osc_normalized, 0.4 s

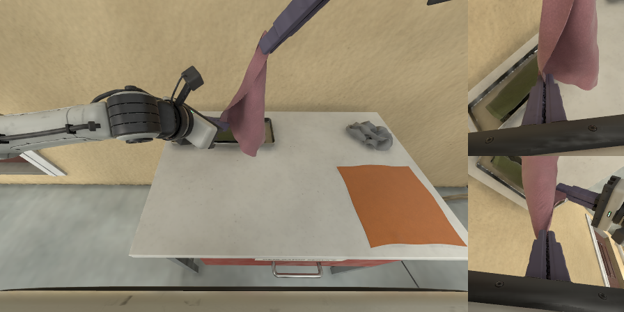R 502 -62 1202, 40 50 -77, -65 75 15, 2. L 511 31 998, 64 -42 -64, -62 -78 -11, 2. Base. Head 0 52. Camera 145 0 1331, 62 0 -79, 0 -100 0

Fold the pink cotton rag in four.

[-0.010, 0.035, 0.000, 0.180, 0.208, -0.318, 1.00, -0.026, 0.204, 0.105, 0.183, 0.009, -0.110, 0.99, 0.000, 0.000, 0.000, 0.000, 0.000]
